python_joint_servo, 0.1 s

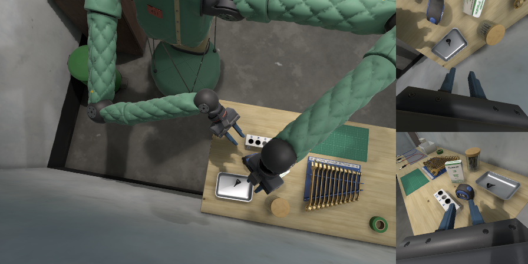R joints 65 0 -72 114 -147 72 43, 561 402 111, 41 74 -53, 88 -48 1, 31. L joints -20 116 27 116 96 -63 -6, 715 473 223, 44 1 -90, 65 69 33, 31. Torso joints 467. Camera 694 274 1002, -13 -4 -99, -24 97 0
right.servo_j([1.141, -0.008, -1.257, 1.996, -2.568, 1.262, 0.742])
right.gripper.move(0.031)
left.servo_j([-0.350, 2.020, 0.463, 2.026, 1.673, -1.093, -0.106])
left.gripper.move(0.031)
torso.move(0.467)

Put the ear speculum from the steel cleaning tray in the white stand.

right.servo_j([1.139, 0.076, -1.226, 2.080, -2.572, 1.255, 0.747])
left.servo_j([-0.420, 1.988, 0.467, 2.021, 1.708, -1.049, -0.020])
